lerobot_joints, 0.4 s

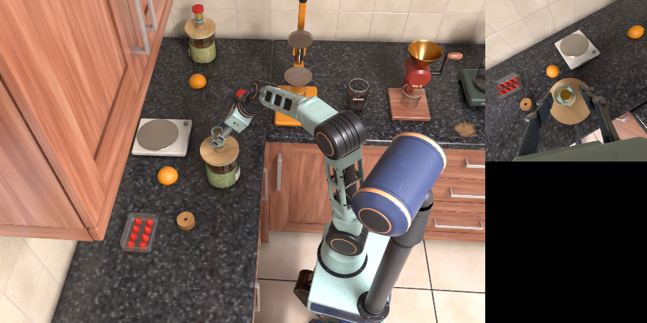R joints 6 7 -35 111 -142 -40 -61, 499 -254 235, 56 -3 -83, -6 -100 0, 65. Torso joints 379. Base. Camera 66 735 1445, 21 -58 -78, -96 -29 -4
{"j1.pos": 5.6, "j2.pos": 7.2, "j3.pos": -35.0, "j4.pos": 111.4, "j5.pos": -142.1, "j6.pos": -40.2, "j7.pos": -60.8, "grip.pos": 47, "t1.pos": 378.9, "forward.pos": 0.0, "left.pos": 0.0, "turn_left.pos": 0.0}

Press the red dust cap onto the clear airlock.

{"j1.pos": 4.5, "j2.pos": 4.3, "j3.pos": -35.8, "j4.pos": 108.7, "j5.pos": -147.6, "j6.pos": -44.0, "j7.pos": -55.2, "grip.pos": 47, "t1.pos": 378.9, "forward.pos": 0.0, "left.pos": 0.0, "turn_left.pos": 0.0}
